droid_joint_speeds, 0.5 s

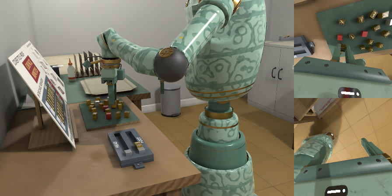R joints -28 53 6 113 74 -89 41, 250 -442 745, 0 1 -100, -1 -100 -1, 110. L joints 49 45 -50 112 104 -128 93, 440 239 898, 4 1 -100, -7 -100 -1, 16. Torso joints 338. Base. Camera 271 1151 1181, 5 -95 -29, -100 -3 -5

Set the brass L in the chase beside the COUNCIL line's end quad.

[0.00, 0.00, 0.00, 0.00, 0.00, 0.00, 0.00, 0.00, -0.75, 0.79, 0.69, 0.20, -0.21, 0.67, -1.96, 1.00, 0.001, 0.000, 0.000, 0.000]
